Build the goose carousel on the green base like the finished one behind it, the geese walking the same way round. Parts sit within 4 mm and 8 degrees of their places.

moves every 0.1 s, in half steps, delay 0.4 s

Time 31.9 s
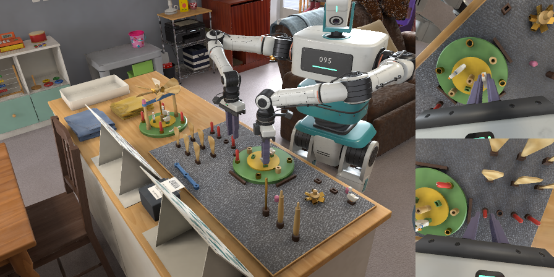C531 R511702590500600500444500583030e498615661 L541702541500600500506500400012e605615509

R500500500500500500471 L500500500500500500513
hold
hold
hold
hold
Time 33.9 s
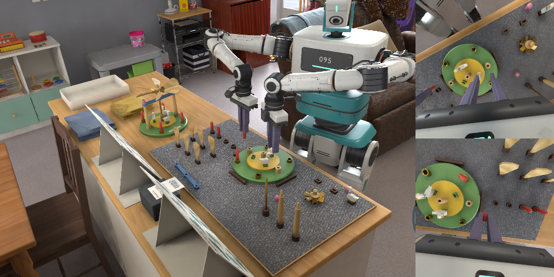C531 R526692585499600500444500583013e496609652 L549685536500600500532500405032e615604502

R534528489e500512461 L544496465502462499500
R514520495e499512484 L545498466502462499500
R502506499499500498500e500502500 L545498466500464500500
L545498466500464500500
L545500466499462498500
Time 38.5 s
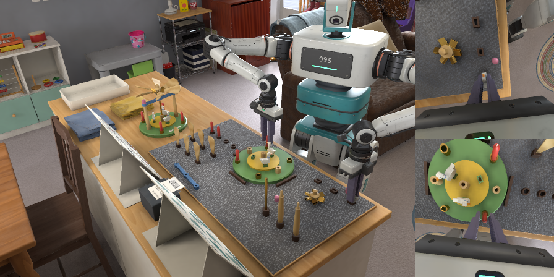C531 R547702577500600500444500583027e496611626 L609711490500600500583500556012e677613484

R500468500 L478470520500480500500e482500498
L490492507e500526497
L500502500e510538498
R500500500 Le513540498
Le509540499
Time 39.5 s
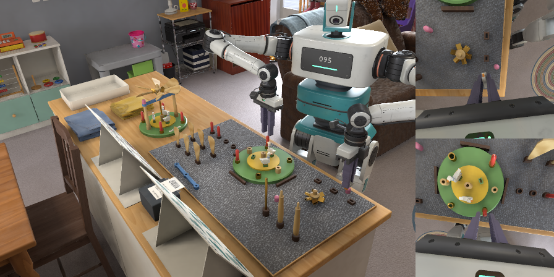C531 R547692577500600500444500583027e496605629 L605699494500600500574500568012e678618484

R423486554 L446466545501462502500
R422496557 L446470545501462502500
R421506558 L446470548500460500500
R420512556 L444472549500460500500
R421520555 L444476549501462502500
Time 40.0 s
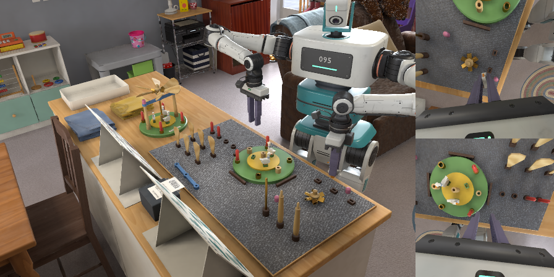C531 R531683589501600499444501583030e497607656 L592690505500600500548500588012e663618483

R424524556 L443478547501462502500
R427530553 L443480547500462500500
R428538550 L444484549500462500500
R443540540 L442488550501462502500e435482529
R464538525 L442490550501462502500e435482533
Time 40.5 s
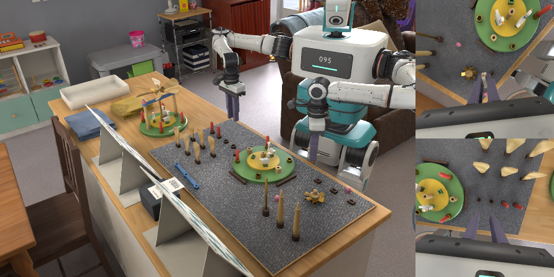C531 R509687604501600499444501583030e506618680 L576682518500600500512500599012e644614485

R484526511 L441494548498462501500e435494536
R495510503 L441500551500462503500e437496539
L442506550501462502500e439498542
L441510548501462502500e442508543
L443518547501462502500e443508547
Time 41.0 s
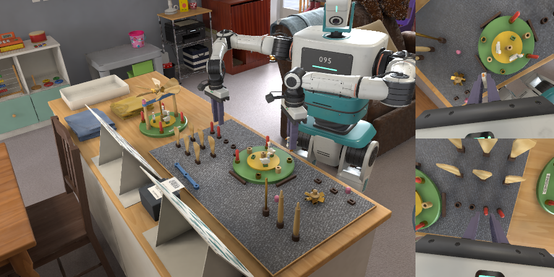C531 R496696613501600500444501583030e510621686 L561679530501600500479500598012e628611492

L446524548498462501500e448512548
L446530545498462501500e449516553
L448538544501462502500
L453548540501462502500
L458552534500462503500
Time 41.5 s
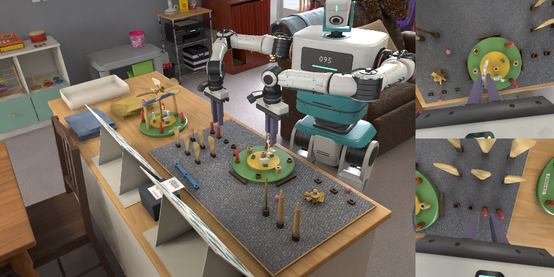C531 R496696613500600500444500583030e511621687 L543683545501600500442501581012e607612507

L470550526500462503500
L481540515498462501500
R500500500 L490524507500474500500
L497508502
hold
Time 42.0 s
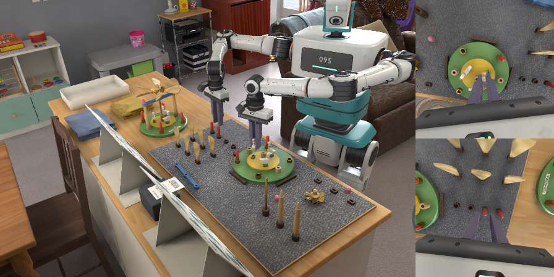C531 R496696613500600500444500583030e511622687 L532694555501600500418501558012e598618519

hold
L503504500501498502500
L503506500
L503510500500498500500
L500512500
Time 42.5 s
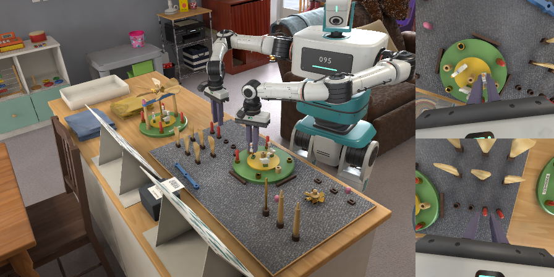C531 R496696613500600500444500583030e511622687 L530699557500600500410500544012e596621522

L500512500
L500510500
L500506500
hold
hold
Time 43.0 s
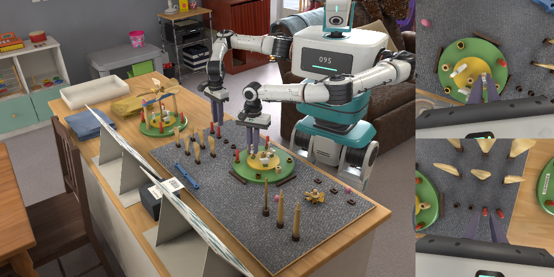C531 R496696613500600500444500583030e511622687 L530701557500600500410500543012e596622522

L500500500
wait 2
R499528498
R499554498 L500502500
R497550500 L500506500
R500532500 L500510500
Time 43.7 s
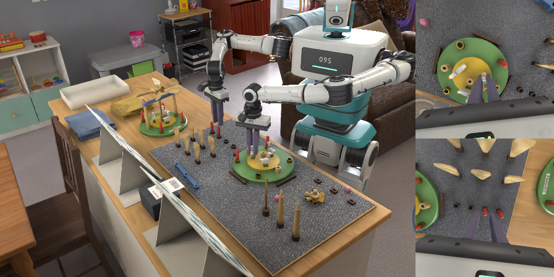C531 R496696613500600500444500583030e511622687 L530702557500600500410500543012e596623522

R500516500
L500502500
hold
R500500500501500502471 L500500500500500500513
hold
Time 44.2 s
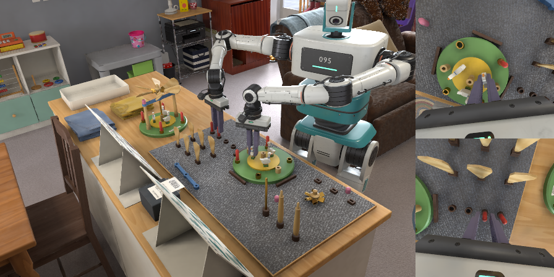C531 R496707613500600500444500583030e509622685 L530704557500600500410500543012e596624522

R500500500500500500500
hold
hold
hold
R500496500 L500496500
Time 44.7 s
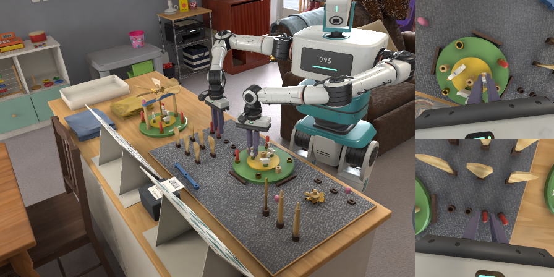C531 R495707613500600500444500583019e509622685 L530704557500600500410500543022e596624522

R500476500 L500480500
R505452497 L500462500
R524438478 L500442500
R545434459 L501430494500500500509
R560440446e471474455 L506430467498500501500
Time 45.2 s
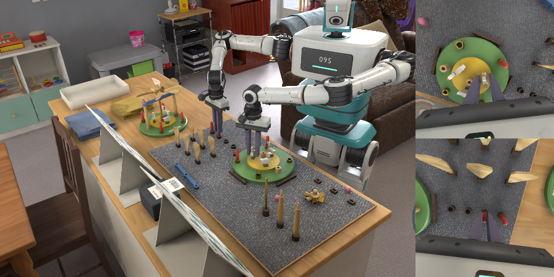C531 R495707613500600500444500583013e509622685 L530703557500600500410500543025e596624522

R566448441e468464444 L511436439495500503500
R569454437e466458434 L514446422492500503500
R570456436 L515456414494500502500
R572462435 L515462409494500502500
R573468434 L518468407492500503500
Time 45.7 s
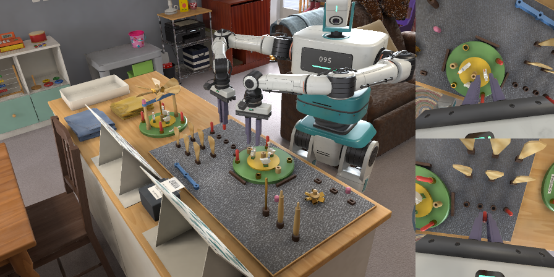C531 R504691605499600500444500583013e506618680 L531688554499600499410500543033e598615519

R573474434e484454404 L518470407492500503500
R575478433e492454398 L517474405492500503500
R574486431e500462392 L516478404492500503500
R576496430e508470389 L517482403494500502500
R576506430e515480389 L517484403494500502500
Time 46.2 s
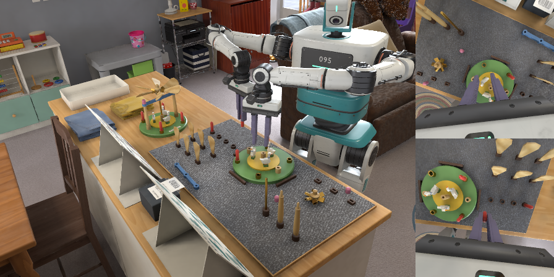C531 R526679586499600501444499583013e497604652 L536674527496600492410499543034e611607505

R574516431e522488392 L516488404492500503500
R572530435e529500394 L514492402492500503500
R569542437e532512399 L516498401492500503500
R562556442e532522409 L514506402492500503500
R553566451 L512514409492500503500
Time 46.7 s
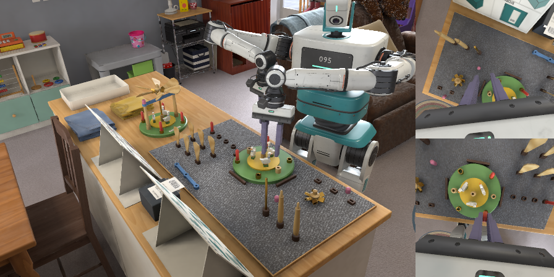C531 R545677569499600501444499583013e499596626 L540669503493599487410500543034e619605499

R535562466 L507522429493500505500
R518548480 L503526456495500503500
R507528493 L501518477
hold
hold
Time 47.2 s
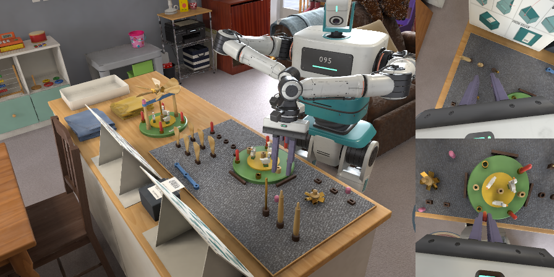C531 R564690553500600501444499583013e509600598 L545670476491598480410500543034e626606494

hold
hold
hold
hold
L498498501
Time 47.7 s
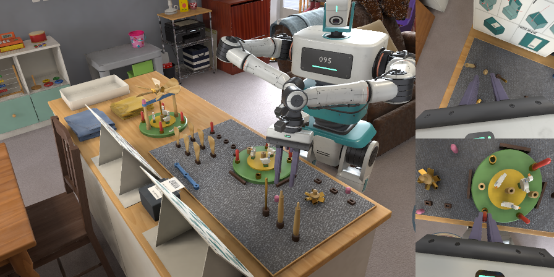C531 R567696550500600500444500583013e511604594 L545674470489597478410500543034e627609493

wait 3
R499504498 L498528497
R496510498 L493556493
R497516500 L491566487
R498520501 L492560486
R500522500 L495546489
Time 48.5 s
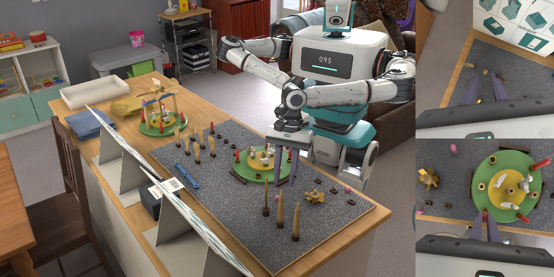C531 R566696550500600500444500583013e511604594 L545673470489597478410500543034e627608493

R501522502500500500500 L497532492
L498516497
hold
R500502500
R500502500500500500514 L500500500500500500466
